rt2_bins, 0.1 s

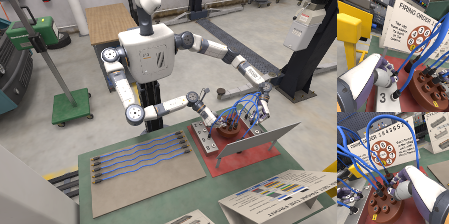R 548 220 127, 37 76 -53, 91 -40 6, 1, tips 17 36 123, 17 59 126, 7 45 63, -10 43 56, -22 42 51. L 585 404 86, 9 -85 -52, -100 -9 -3, 1, tips 16 -35 125, 16 -59 125, 7 -45 63, -10 -43 56, -22 -42 51. Base. Camera 1010 -290 902, -63 26 -73, 41 91 -4

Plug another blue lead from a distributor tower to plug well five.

0 128 128 127 128 128 128 255 128 128 128 128 128 127 128 128 128 128 128 128 128 128 128 128 128 126 128 128 128 255 129 126 126 129 130 126 128 128 128 128 128 128 128 128 128 128 128 128
